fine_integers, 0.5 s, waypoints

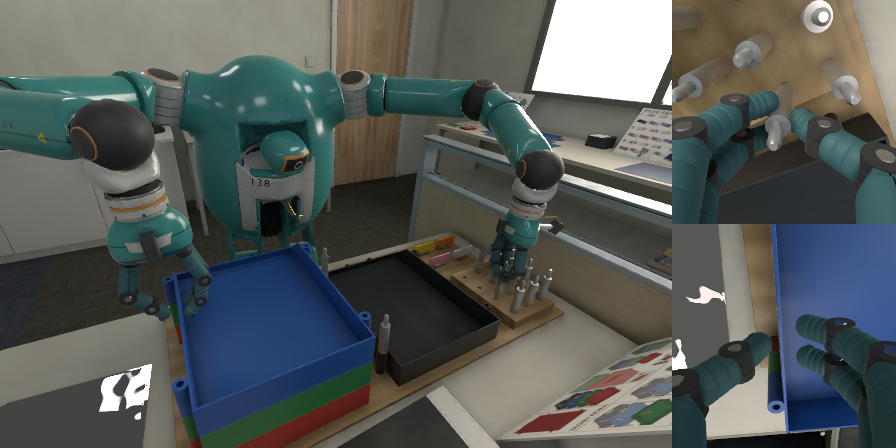R 525 -221 201, -1 6 -100, -13 99 6, 16, tips 0 -17 145, 12 16 147, -12 16 147. L 516 405 105, -4 2 -100, 92 -38 -5, 4, tips 0 11 145, 12 -11 147, -12 -9 146. Base. Camera 929 -142 516, -83 32 -46, 35 94 2
52470,-22140,20134,1987,-31308,-966,1562,0,-1685,14542,1151,1587,14687,-1151,1588,14687,51608,40545,10492,-25783,-17179,359,433,0,1136,14501,1152,-1139,14664,-1152,-875,14641,0,0,0

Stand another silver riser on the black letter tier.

52430,-22183,20129,1983,-31305,-966,1544,0,-1713,14552,1151,1556,14703,-1152,1556,14703,46293,37976,15404,-25779,-17178,359,0,0,-6,14040,1152,-231,14273,-1152,-99,14361,2,1,-1
